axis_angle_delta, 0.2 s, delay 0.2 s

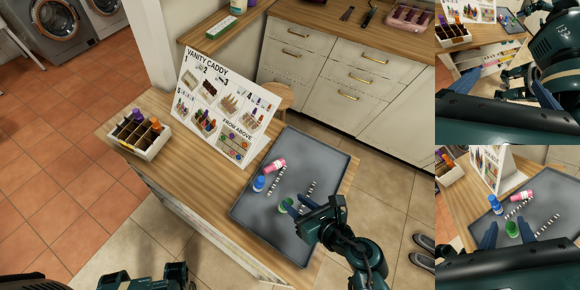R 255 -571 967, 75 21 -62, 27 -96 0, 42. L 240 258 1183, 0 -81 -59, -99 -9 13, 110. Base. Camera 118 -336 1542, 53 -7 -84, -15 -99 -1

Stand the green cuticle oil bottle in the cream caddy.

right position: -0.5 -0.6 -0.1; rotation: -0.42 0.82 -0.40 0.6
left position: 0.0 0.0 0.0
base: 0.0 0.0 0.0
